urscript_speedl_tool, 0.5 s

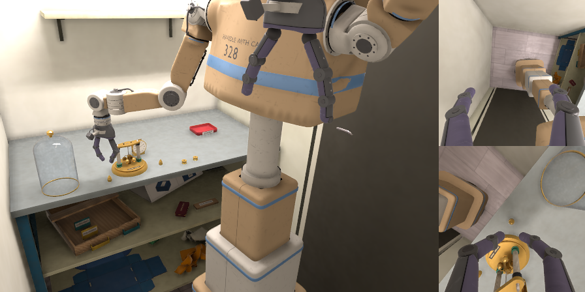R -416 604 1135, -1 100 0, -93 -1 37, 24, tips 0 -21 146, 0 20 147. L 98 138 465, 0 100 0, -64 0 76, 126, tips 0 75 146, 0 -74 147. Base. Camera 1507, 2 43 90, 100 -4 0

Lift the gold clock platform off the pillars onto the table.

speedl(in_tool([0.001, 0.000, -0.059, 0.00, 0.00, 0.00]), a=5) # right
rq_move(206) # right
set_thumb([0.000, 0.000, 0.000]) # right
set_index([0.000, 0.000, 0.000]) # right
speedl(in_tool([0.000, 0.000, 0.000, 0.00, 0.00, 0.00]), a=5) # left
rq_move(0) # left
set_thumb([0.000, 0.000, 0.000]) # left
set_index([0.000, 0.000, 0.000]) # left
set_base([0.000, 0.000, 0.000])
